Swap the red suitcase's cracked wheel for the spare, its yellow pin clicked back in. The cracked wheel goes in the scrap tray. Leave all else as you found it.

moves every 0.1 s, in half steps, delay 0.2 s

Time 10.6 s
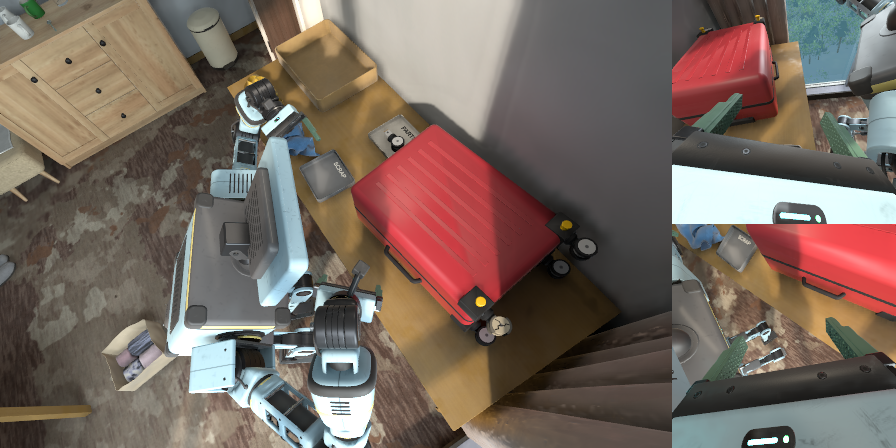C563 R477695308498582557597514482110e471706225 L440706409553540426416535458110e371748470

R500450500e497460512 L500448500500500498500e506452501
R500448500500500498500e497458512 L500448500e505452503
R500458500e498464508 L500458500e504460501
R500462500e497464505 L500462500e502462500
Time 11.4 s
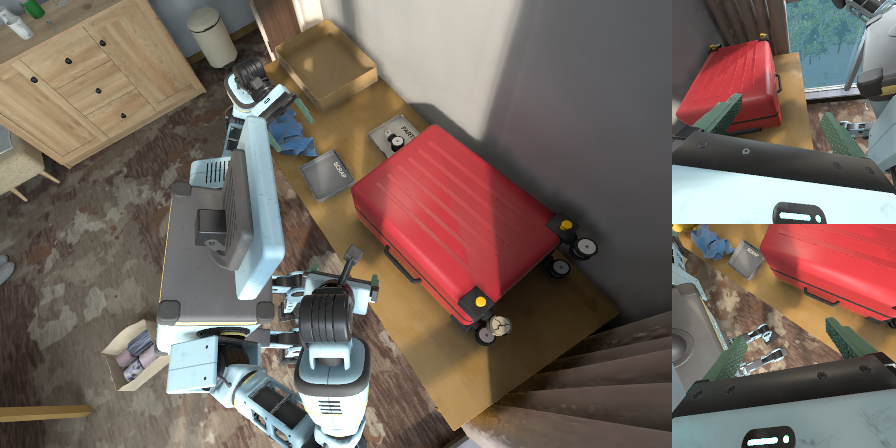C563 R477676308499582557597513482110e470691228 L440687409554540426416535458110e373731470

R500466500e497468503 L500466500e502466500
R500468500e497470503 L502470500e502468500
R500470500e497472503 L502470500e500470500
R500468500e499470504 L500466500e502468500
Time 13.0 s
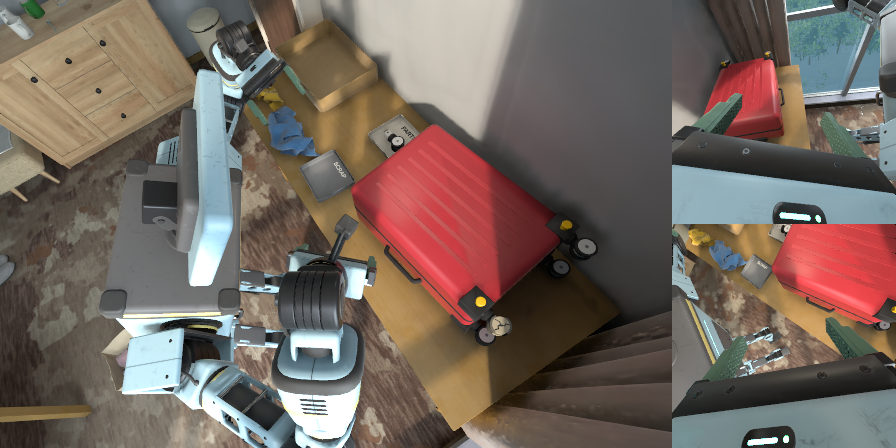C563 R477651308498582557597514482110e468666231 L440662409553540426416534458110e375705470

hold
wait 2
L502500500500500502500
L506504501497498503500e509504498
L510506502497498505500e511508498
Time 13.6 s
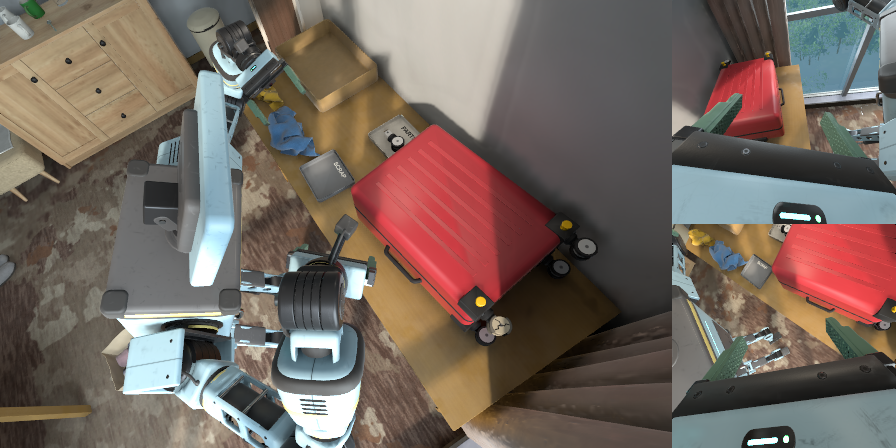C563 R477650308498582557597514482110e468666231 L440661409553540426416535458110e375705470

L512508501494498507500e513506497
L516508502494498509500e517506498
L518510502493496511500e519508498
L520512501493496513500e521508497
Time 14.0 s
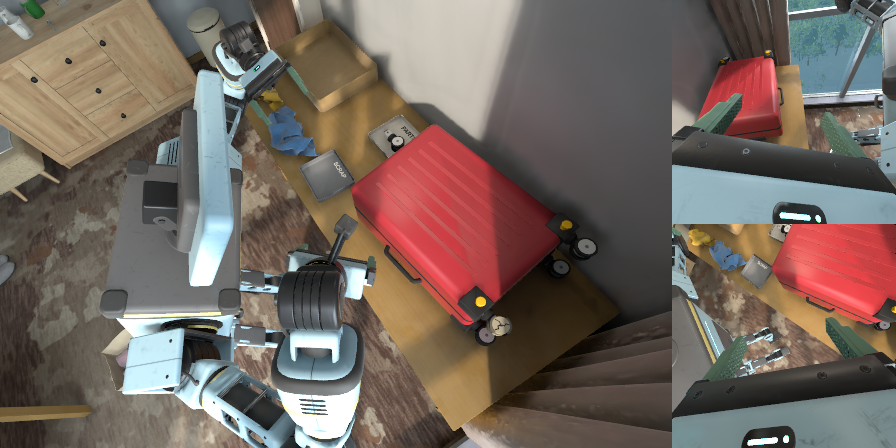C563 R477650308498582557597514482110e468666231 L442663410553540425415530456110e377706469

L523514497492496515500e526508496
L528516496492496517500e532510495
L530518495492496519500e534510496
L533518491494496519500e538506495
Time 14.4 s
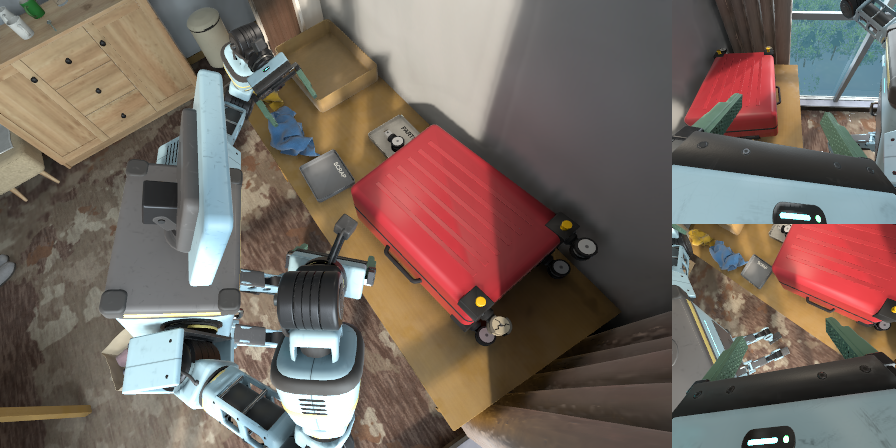C563 R477650308499582557597514482110e468666231 L447665410551541424414520453110e382708469

L534520485495498519500e538504495
L535522481495498519500e541504491
L536522480497496522500e545502490
L536520476499496522500e547498490
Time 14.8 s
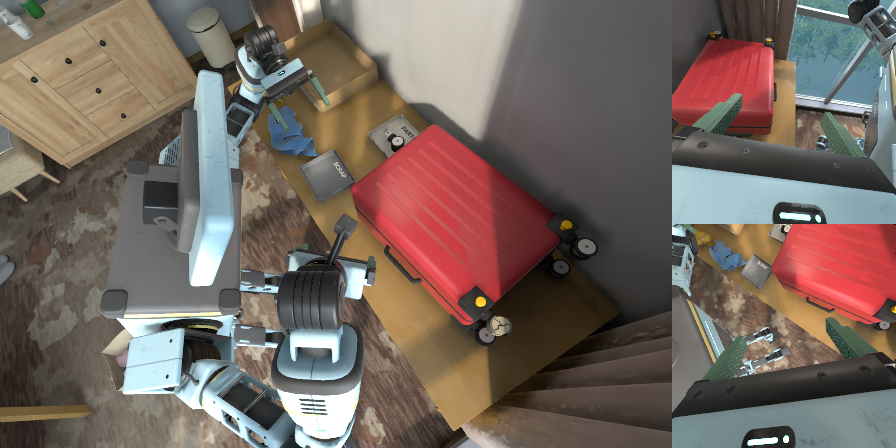C563 R477650308499582557597514482110e468666231 L454670408547544423414504450110e390710468

L537520472501496523500e549492491
L538522468503496523500e550488489
L537522463505494524500e550484487
L535520463507494522500
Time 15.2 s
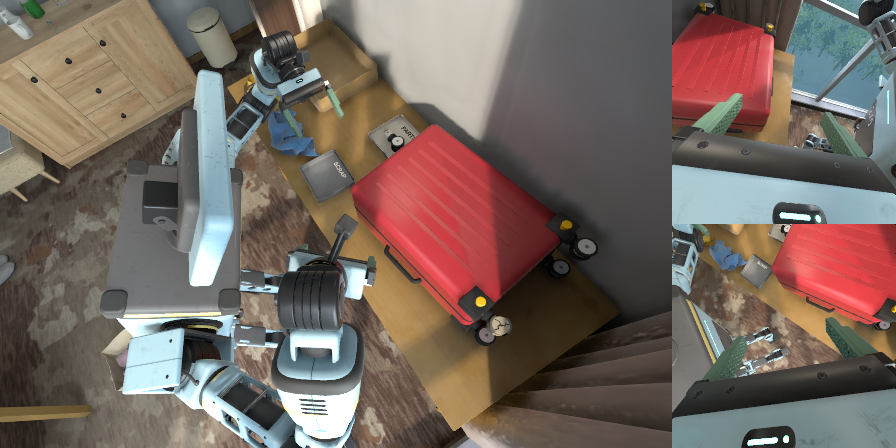C563 R477650308499582557597514482110e468666231 L462674403540551424415489448110e400709465

L533522463510494521500
L533520463512492519500e549472485
L533520463516490520500e546464486
L531518464516490518500e545460484
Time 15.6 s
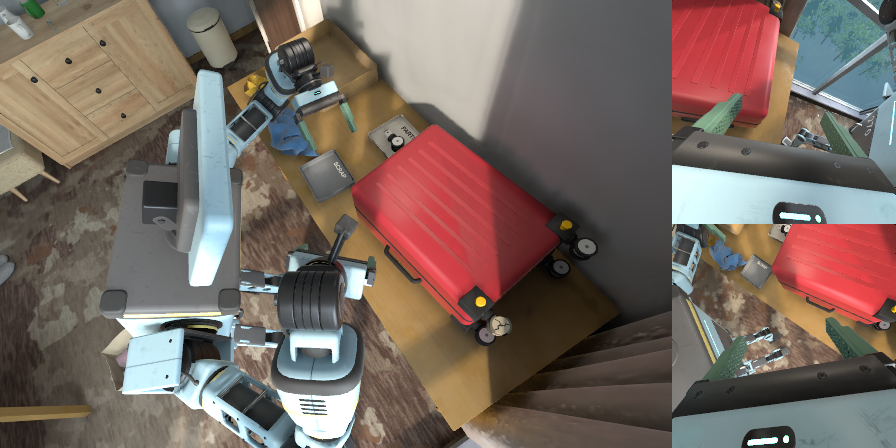C563 R477650308499582557597514482110e468666231 L470679395534561428421477444110e412705462

R500500498 L528516469519488515500e541460483
L525514473520488513500e537458484
L524512475520486511500e532456485
L525512481521484509500e531458483
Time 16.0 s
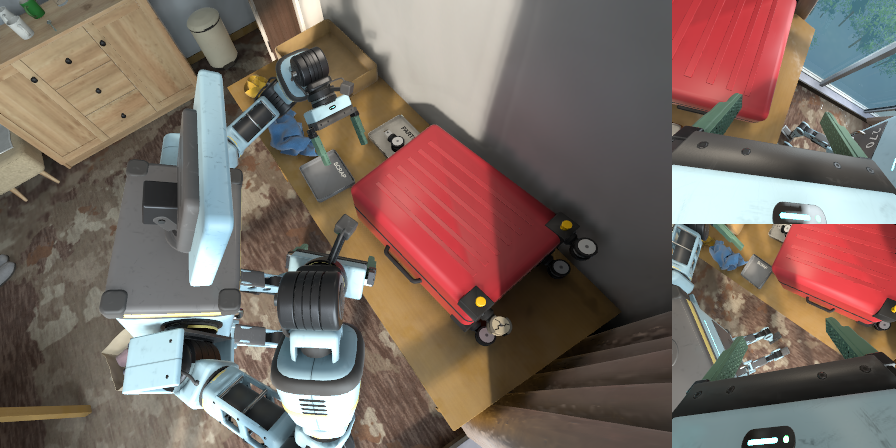C563 R477650308499582557597514482110e468666231 L476684387529574439429475435110e422697458

L522510485521484507500e529458480
L521508488521484505500e525456481
L520506492519484505500e521454482
L517504496518484502500e516456483
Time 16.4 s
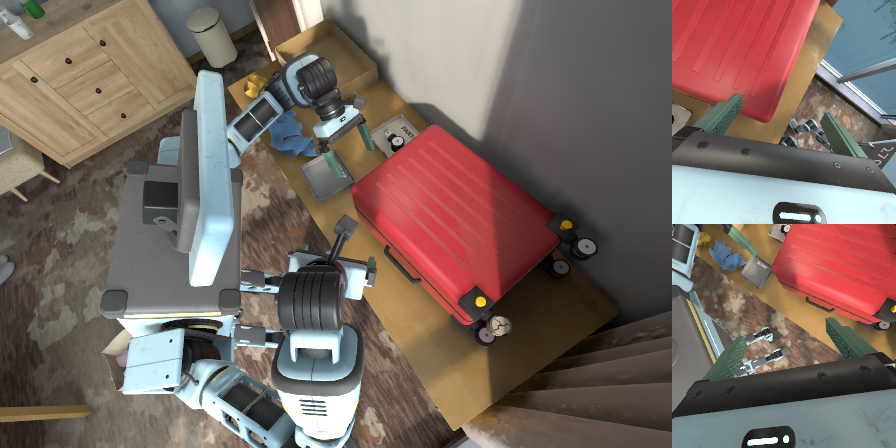C563 R477650308499582557597514482110e468666231 L482686382529584455438480424110e429688454

L515502499516486500500e511466488
L514502501516488500500e511468486
L512502503514488501500e509470488
L510498502510490500500e504474493
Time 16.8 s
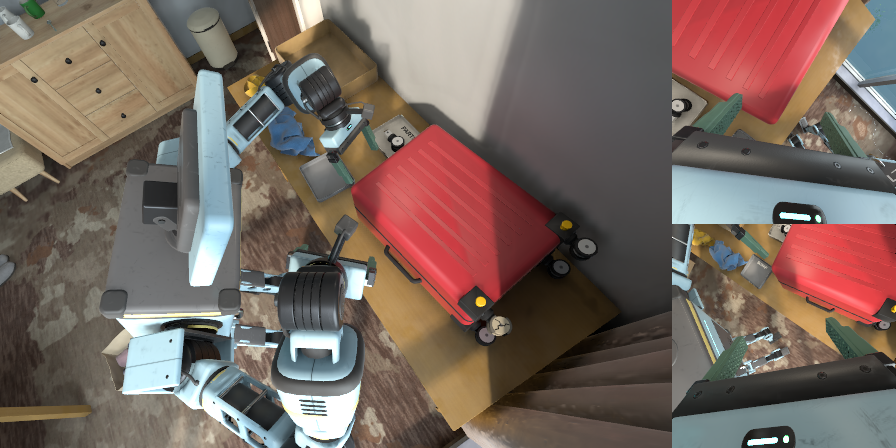C563 R477650308499582557597514482110e468666231 L486687381532590471448491415110e432679451

L507500504509492498500e504480493
L505500503507494497500e503486495
L504500501504496499500
hold
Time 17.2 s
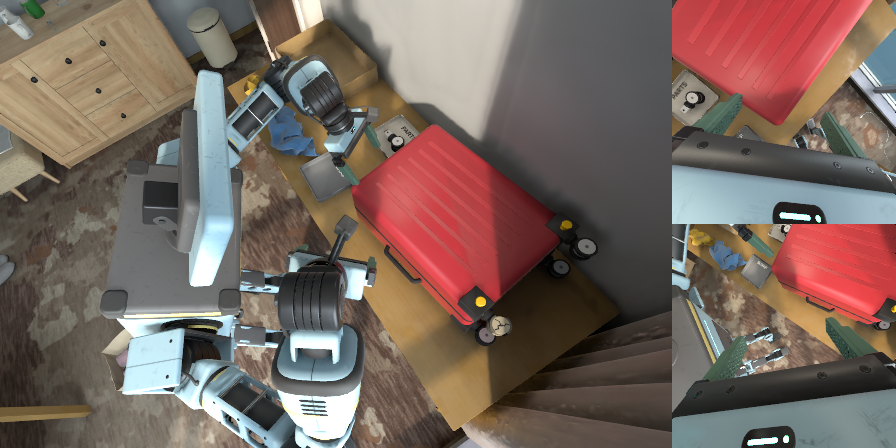C563 R477650308499582557597514482110e468666231 L488688382533592481455498411110e434673449

L500500500
hold
hold
hold
B502498500
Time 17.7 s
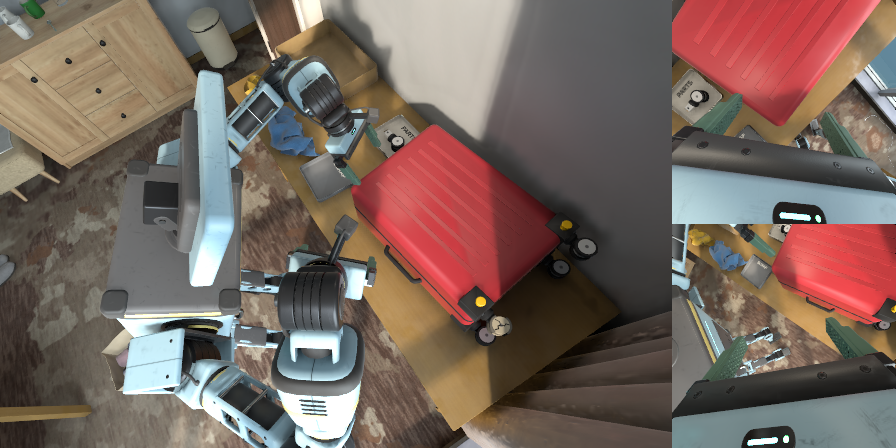C563 R477650308499582557597514482110e468666231 L488688382534593484456500410110e434672448

B505493500
B510487500
B515481500
B519476500
B522471500
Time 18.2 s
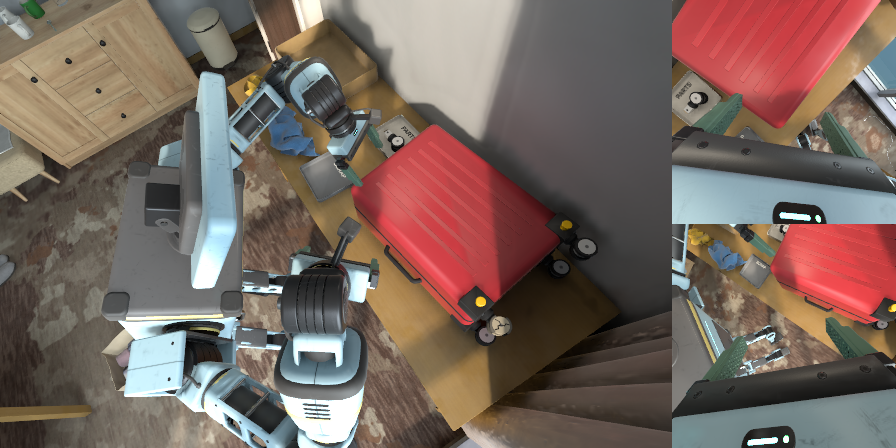C563 R479650306499583556597514482110e470666228 L490688380534593483456500410110e436672446

B525468500
B527466500
B527465500
B527465500
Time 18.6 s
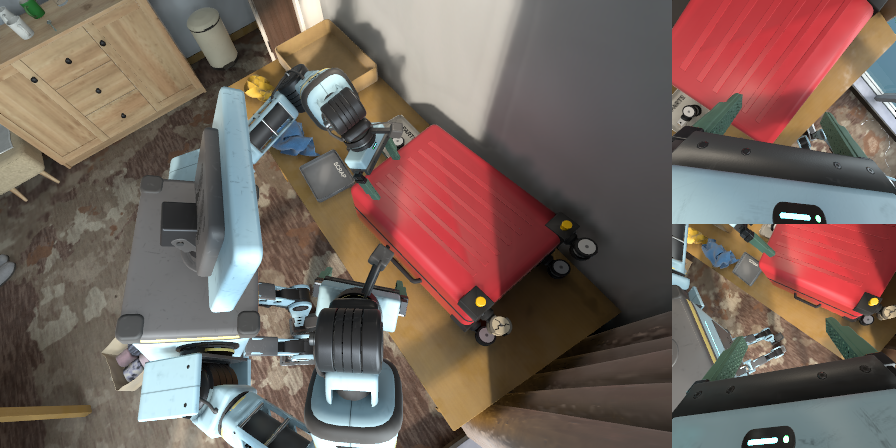C563 R490650295499582557597514482110e481666217 L501688369534593484456500410110e447672435

B526466500
B525469500
B522472500
B518476500
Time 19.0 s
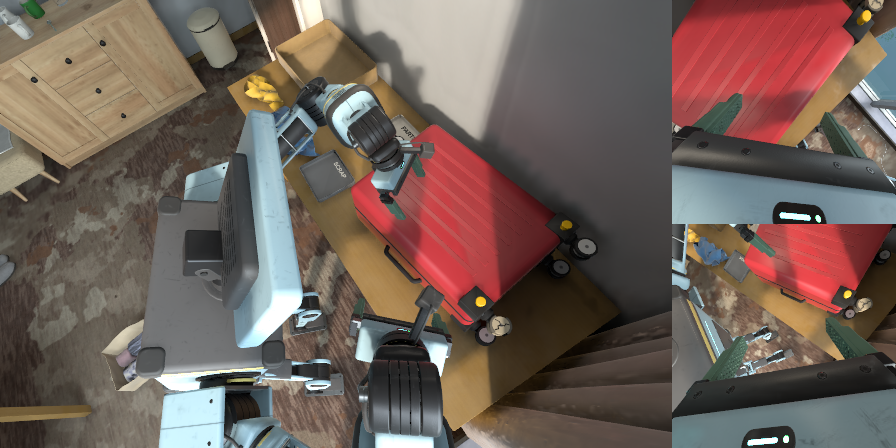C563 R504650281499582557597514482110e495666204 L515688355534593484456500410110e461672422

B514481500
B510487499
B505494499
hold
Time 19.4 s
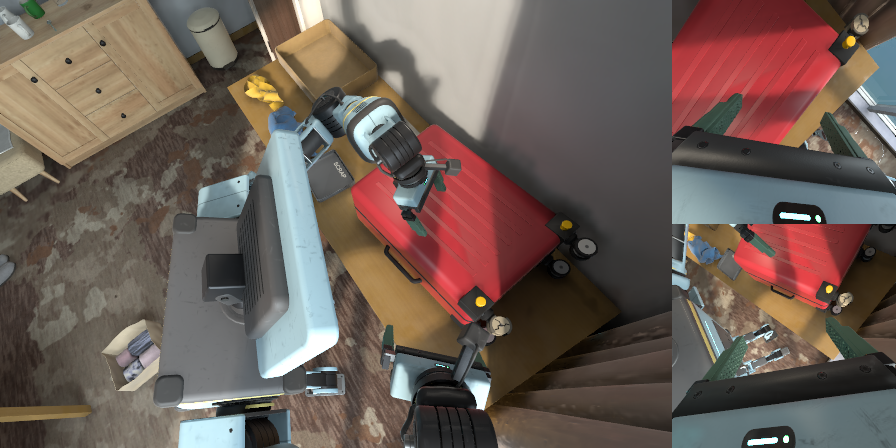C563 R514651271498582557597514482110e504666194 L525688345534593484456500410110e471672412

hold
hold
hold
hold
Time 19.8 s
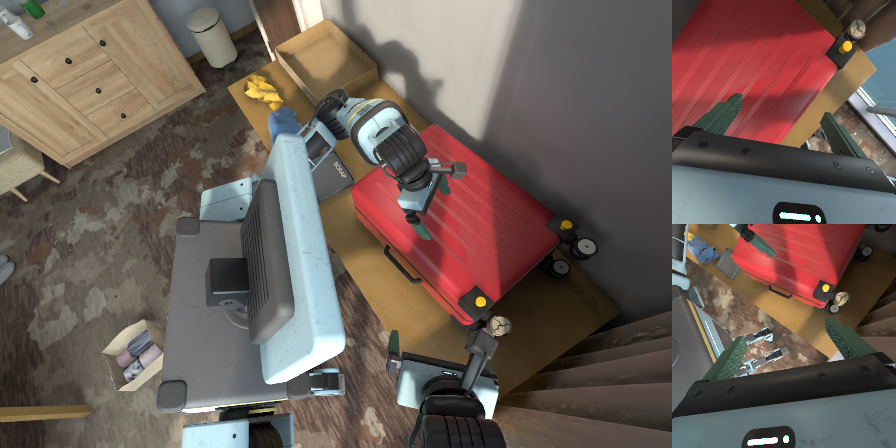C563 R515650271499582557597514482110e506666193 L526688344534593484456500410110e472672411

hold
hold
R506512508498506500460e496496493
R515524516498514500460e491492486
